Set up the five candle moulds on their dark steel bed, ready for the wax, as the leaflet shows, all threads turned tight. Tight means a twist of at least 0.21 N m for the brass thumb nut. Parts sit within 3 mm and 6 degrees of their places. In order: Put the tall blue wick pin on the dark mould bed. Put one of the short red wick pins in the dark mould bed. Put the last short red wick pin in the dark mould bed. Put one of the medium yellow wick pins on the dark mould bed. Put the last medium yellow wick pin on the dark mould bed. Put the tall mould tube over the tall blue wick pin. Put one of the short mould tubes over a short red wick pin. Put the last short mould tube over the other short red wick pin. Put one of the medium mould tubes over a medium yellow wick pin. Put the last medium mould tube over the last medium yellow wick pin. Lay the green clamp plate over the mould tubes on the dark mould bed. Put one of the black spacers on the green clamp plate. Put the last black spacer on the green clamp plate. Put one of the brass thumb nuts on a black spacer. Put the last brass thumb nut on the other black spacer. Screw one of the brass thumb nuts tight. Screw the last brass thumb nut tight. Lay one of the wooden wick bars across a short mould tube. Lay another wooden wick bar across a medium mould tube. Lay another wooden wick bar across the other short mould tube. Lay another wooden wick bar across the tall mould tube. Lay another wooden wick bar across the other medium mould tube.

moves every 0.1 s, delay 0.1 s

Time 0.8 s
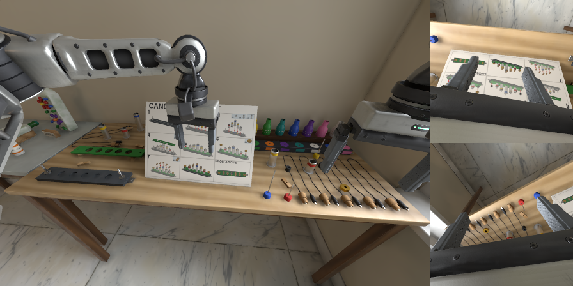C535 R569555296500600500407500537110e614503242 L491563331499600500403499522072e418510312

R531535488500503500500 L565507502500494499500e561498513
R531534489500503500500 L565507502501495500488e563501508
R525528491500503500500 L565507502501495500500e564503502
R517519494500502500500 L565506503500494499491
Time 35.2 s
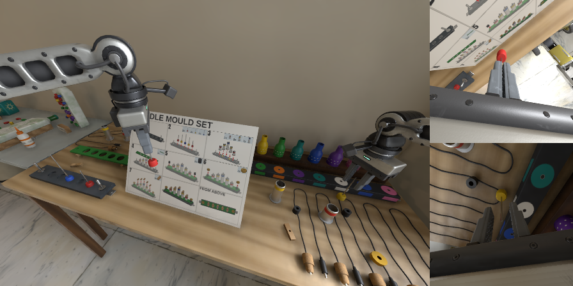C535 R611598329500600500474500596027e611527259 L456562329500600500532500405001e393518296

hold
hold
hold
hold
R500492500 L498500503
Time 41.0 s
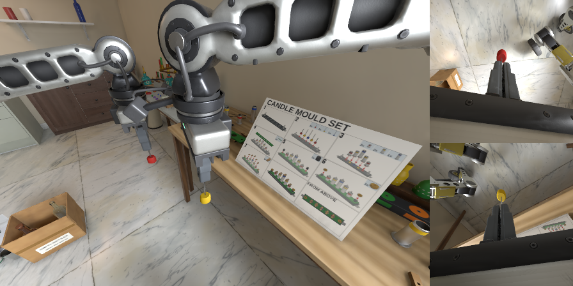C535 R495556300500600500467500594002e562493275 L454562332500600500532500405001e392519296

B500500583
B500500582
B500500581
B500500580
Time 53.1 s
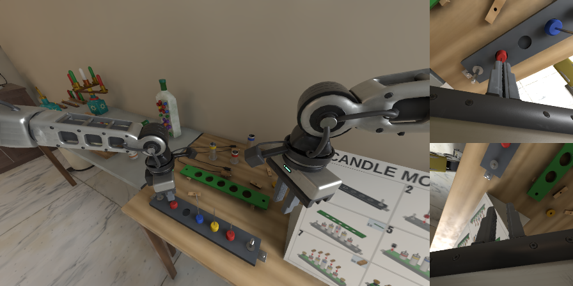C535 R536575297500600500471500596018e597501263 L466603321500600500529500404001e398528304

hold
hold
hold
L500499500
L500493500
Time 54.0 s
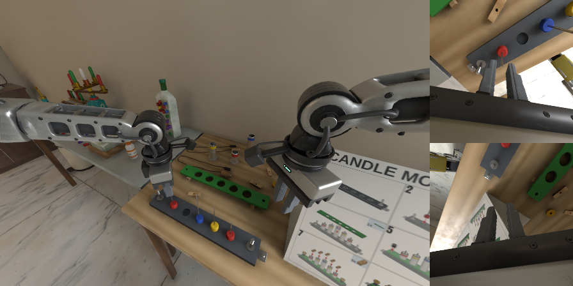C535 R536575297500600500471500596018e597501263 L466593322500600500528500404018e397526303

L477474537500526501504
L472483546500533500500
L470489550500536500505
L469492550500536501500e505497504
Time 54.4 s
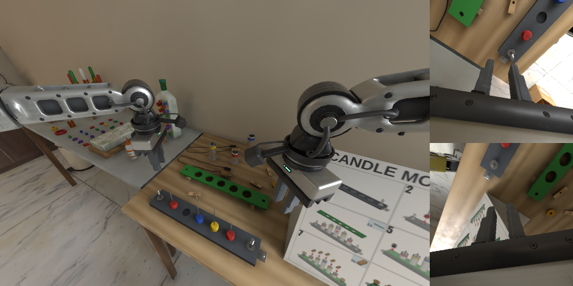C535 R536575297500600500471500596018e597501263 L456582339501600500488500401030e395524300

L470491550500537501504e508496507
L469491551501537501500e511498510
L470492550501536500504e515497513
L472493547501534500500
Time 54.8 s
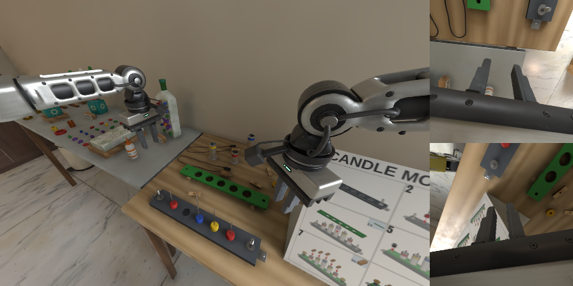C535 R536574297500600500471500596018e597500263 L442578361500600499437500422038e398523303

L474493543501531501500
L481495532501523501500
L489497520501515501500
L495499509
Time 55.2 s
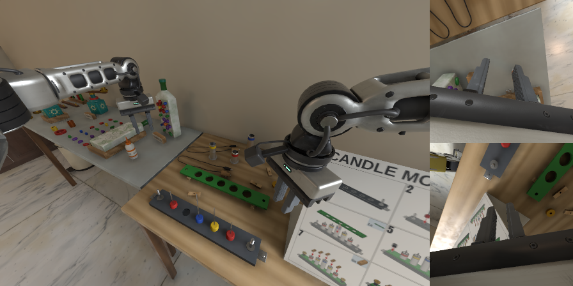C535 R536575297500600500471500596018e597500263 L433575377501600500412501453038e406522309

L499500503501502501500
hold
hold
L500500500500500500500
B500500495
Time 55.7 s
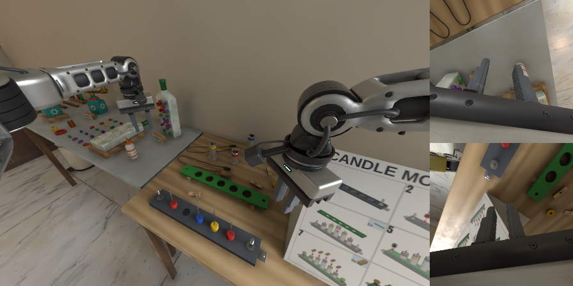C535 R536575297500600500471500596018e597500263 L432574378500600500410500456038e408522310

B500500486
B500500475
L501500500 B500500465
R501500500 B500500456
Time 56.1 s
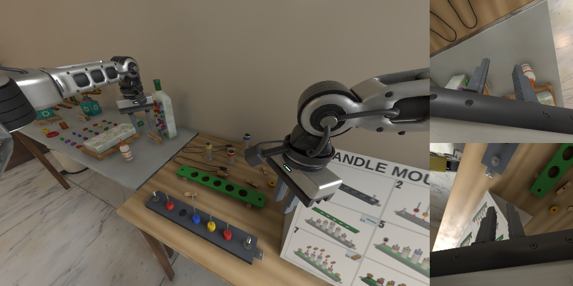C535 R536575297500600500471500596018e597500263 L432574378500600500410500456038e408522310

L501500500 B500500449
B500500441
L501500500 B500500435
B500500430
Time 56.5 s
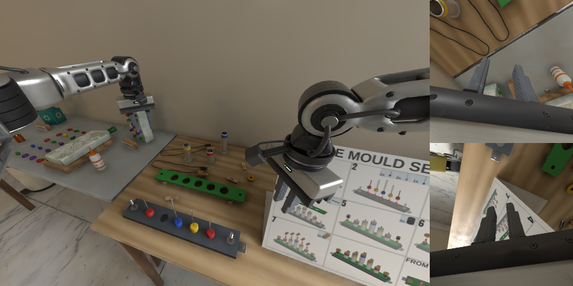C535 R536575297500600500471500596018e597501263 L432574378500600500410500456038e408522310

B500500426
L500500501 B500500423
B500500421
L501500500 B500500421
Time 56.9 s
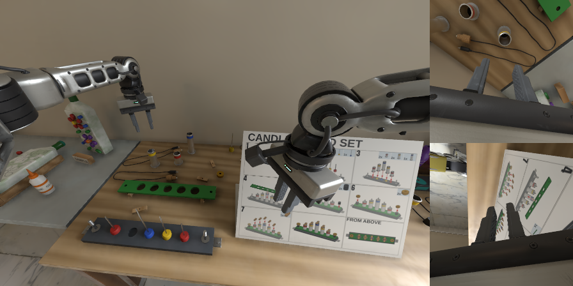C535 R536575297500600500471500596018e597501263 L432575379500600500410500456038e408522311

B500500423
B500500426
B500500430
L499500500 B500500436
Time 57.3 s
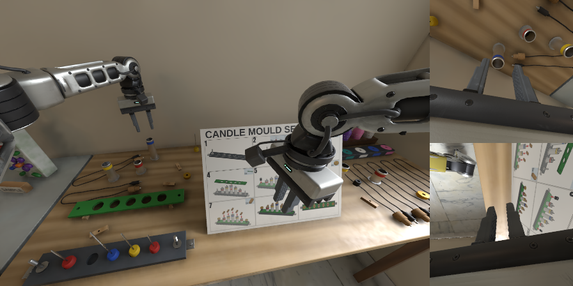C535 R536575297500600500471500596018e598501260 L433575379500600500410500456038e411522313

B500500442
B500500449
B500500457
L499500499 B500500466
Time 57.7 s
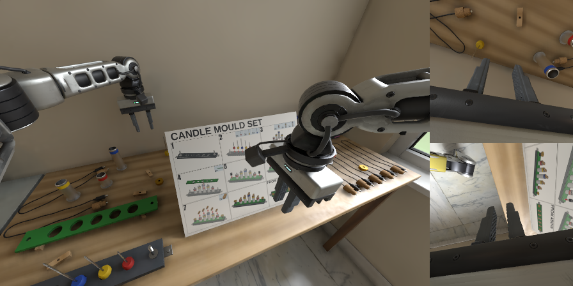C535 R536575297500600500471500596018e597501263 L432575379500600500410500456038e408522311

B500500476
B500500486
R499500500 L498500500
hold
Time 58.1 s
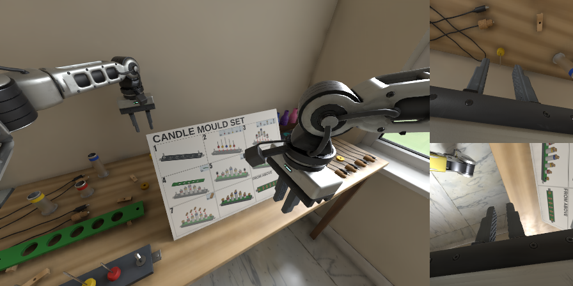C535 R536575297500600500471500596018e597501263 L432575378500600500410500456038e408522310

hold
hold
hold
L496500505503500502510
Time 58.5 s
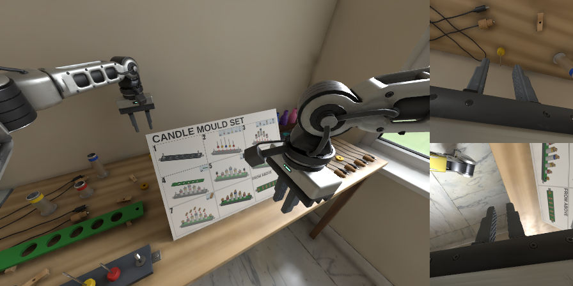C535 R536575297500600500471500596018e597500263 L432575378500600500410500456038e408522310

L491502511506500503521
L488510515508500504500
L488517515509500505500
L493518509506500503500
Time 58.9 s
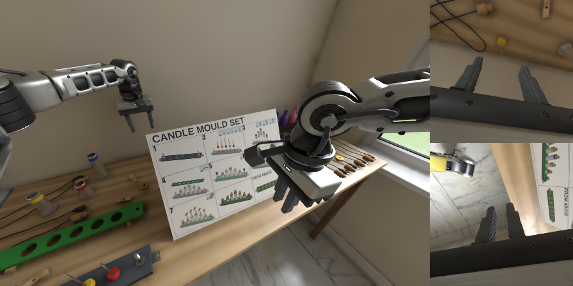C535 R536575297500600500471500596018e597500263 L428577383495599510410500456059e407523310

L497515503
L499508500
hold
hold
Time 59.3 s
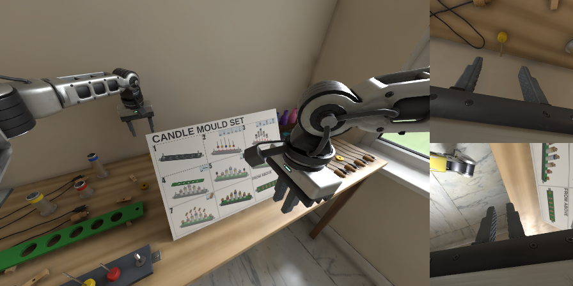C535 R536575297500600500471500596018e597500263 L427583385493599513410500456059e406525310

hold
L500506501500500500482
L500513502500500500468
L500521502
L500526502
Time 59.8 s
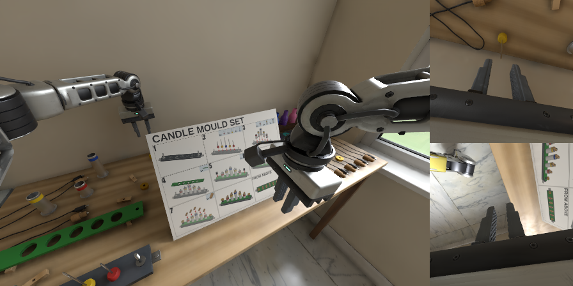C535 R536575297500600500471500596018e597500263 L427585385493599513410500456027e406527310

L500525501
L500520500
L500514500
L500509500
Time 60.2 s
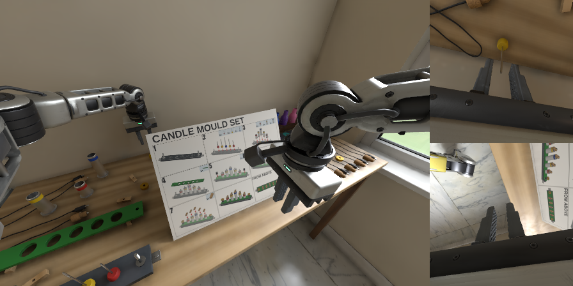C535 R536575297500600500471500596018e597500263 L427595386493599513410500456027e407531311

hold
hold
L500500500500500500473
L500500500
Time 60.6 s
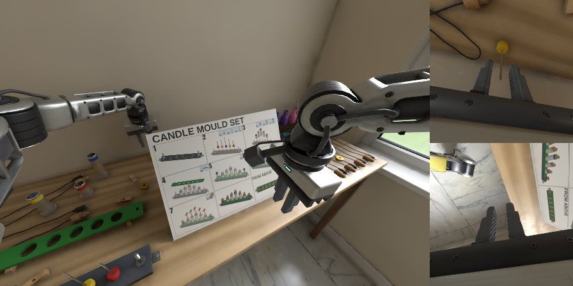C535 R536575297500600500471500596018e597500263 L427598386493599513410500456027e407532311

hold
hold
hold
hold
L500491500
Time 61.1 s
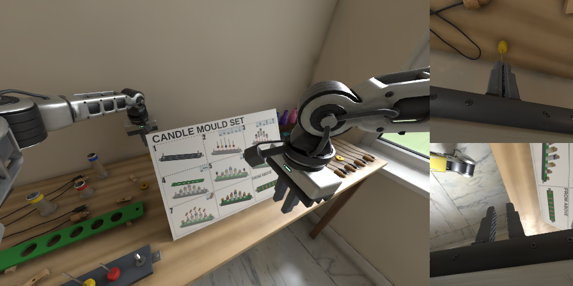C535 R536575297500600500471500596018e597500263 L427598386493599513410500456001e407532311

L501480498
L503468490500502500500
L506460480500503500500
L510461468500504500500
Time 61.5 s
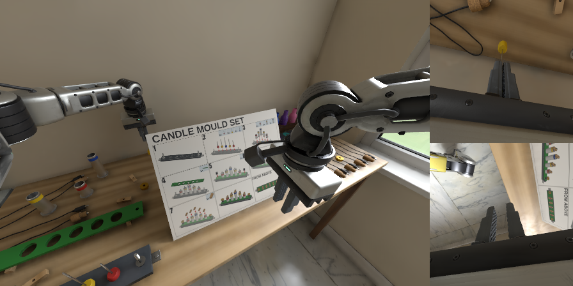C535 R536575297500600500471500596018e597500263 L427588383494599513409500458001e405528309

L513467459500505500500e476488478
L514471456500506500500e478491478
L515472455499506500500
L515472455499505500500
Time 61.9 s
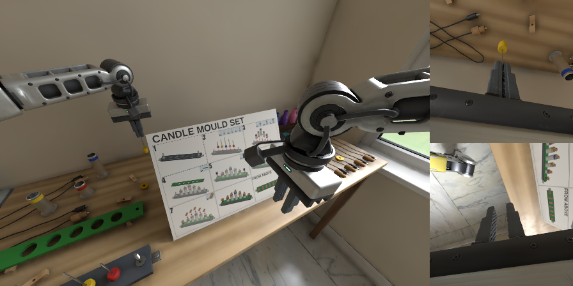C535 R536575297500600500471500596018e597501263 L433573365494599515406500465001e395523300

L514473458499505500500
L510479468499504500500
L507487480499503499500
L504494490
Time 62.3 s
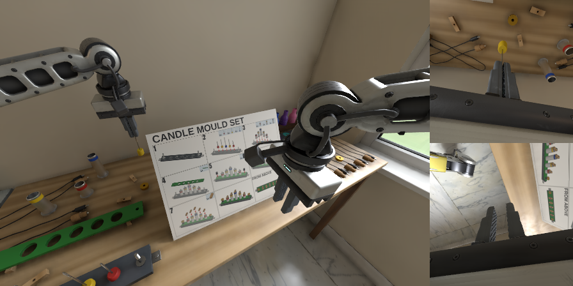C535 R536575297500600500471500596018e597501263 L438562349495599515404500472001e389523293

hold
hold
hold
L502500493500492500500
L504498486500483500500
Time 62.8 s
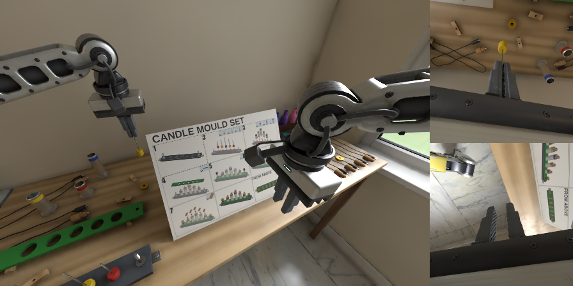C535 R536575297500600500471500596018e597501263 L439561348496599514404500472001e388523292

L505496478500475500500
L506496473500468500500
L506497470499465500500e499494497
L507497470499465500500e499495498
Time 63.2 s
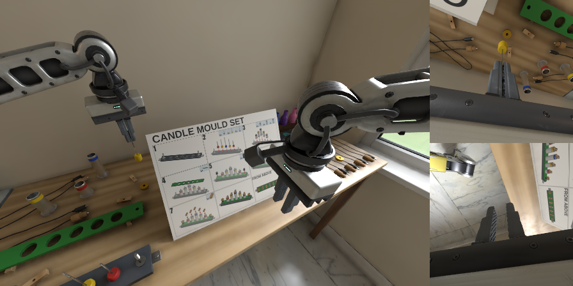C535 R536575297500600500471500596018e597501263 L441560339491599512420500440001e388523292

L508496470500465500500e501496500
L508496470500465500500
L507496470500465500500
L507497470499465499500
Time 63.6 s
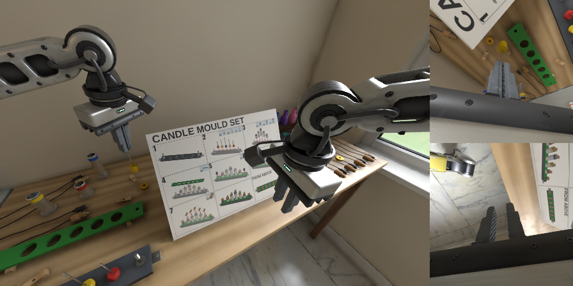C535 R536575297500600500471500596018e597500263 L444559325486599506462500408001e388520291

L508497469499465499500
L508496470500466500500
L507496476500472500500
L505498483499479500500e500494498
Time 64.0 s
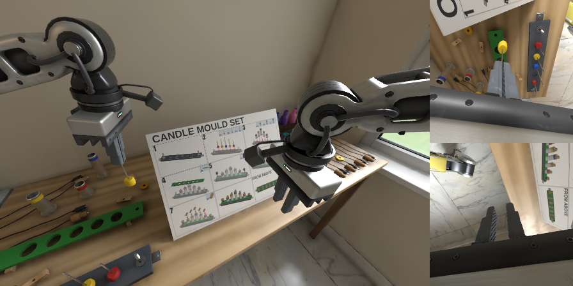C535 R536575297500600500471500596018e597500263 L447557311485599498513500401001e388519291

L502499491499488500500
hold
L500500500
hold
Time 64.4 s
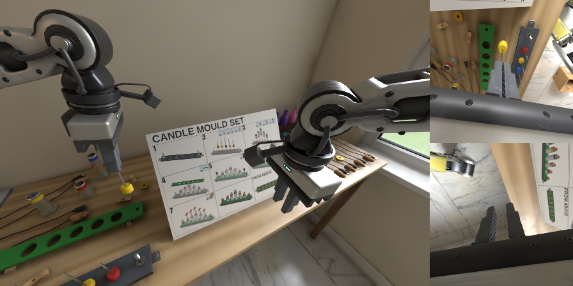C535 R536575297500600500471500596018e597500263 L448556307486599495533500405001e388518290

B500500501
B500500507
B500500519
B500500532
R499500500 B500500544
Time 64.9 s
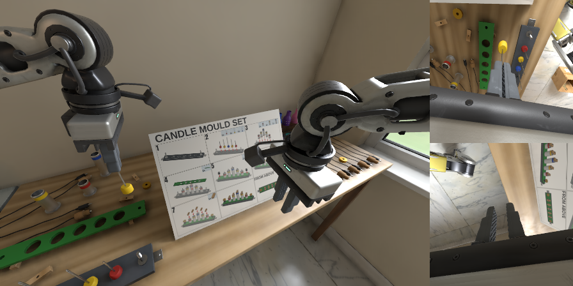C535 R536575297500600500471500596018e597500263 L448556307486599495532500405001e388518290

L499500499 B500500554
R499500500 B500500563
B500500569
B500500572
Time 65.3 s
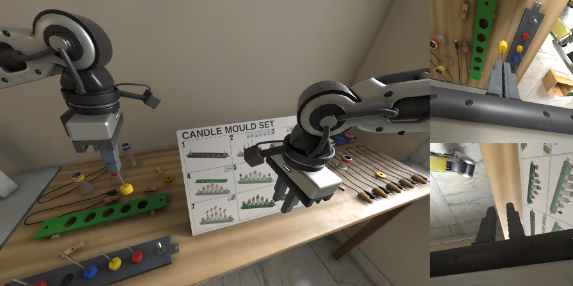C535 R536575297500600500471500596018e597500263 L448556307486599495532500405001e388518290

B500500573
B500500572
B500500569
B500500563
